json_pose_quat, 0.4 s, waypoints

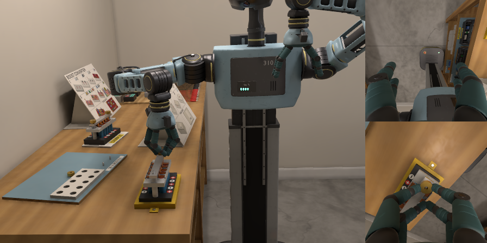R 416 -319 972, 0 0 -100, -59 81 1, 16, tips 18 -16 130, 19 16 131, -19 5 126, -19 -5 126. L 308 101 1187, 0 0 -100, 0 -100 0, 112, tips 19 66 131, 19 -66 131, -19 -66 131, -19 66 131. Base. Camera 1532 -133 1390, -96 -10 -28, -9 99 -5
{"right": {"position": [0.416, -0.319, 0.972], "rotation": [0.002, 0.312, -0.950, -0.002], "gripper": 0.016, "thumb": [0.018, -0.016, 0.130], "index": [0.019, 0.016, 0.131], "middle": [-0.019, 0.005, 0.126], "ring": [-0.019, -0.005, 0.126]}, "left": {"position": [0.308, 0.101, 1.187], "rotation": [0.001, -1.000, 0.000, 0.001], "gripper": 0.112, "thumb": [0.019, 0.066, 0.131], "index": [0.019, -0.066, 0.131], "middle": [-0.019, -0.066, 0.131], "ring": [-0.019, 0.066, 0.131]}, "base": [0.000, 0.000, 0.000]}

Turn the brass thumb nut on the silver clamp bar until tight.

{"right": {"position": [0.417, -0.320, 0.972], "rotation": [0.001, 0.252, -0.968, -0.002], "gripper": 0.001, "thumb": [0.019, 0.014, 0.114], "index": [0.019, -0.026, 0.100], "middle": [-0.019, -0.024, 0.104], "ring": [-0.019, 0.025, 0.103]}, "left": {"rotation": [0.001, -1.000, 0.000, 0.002]}}
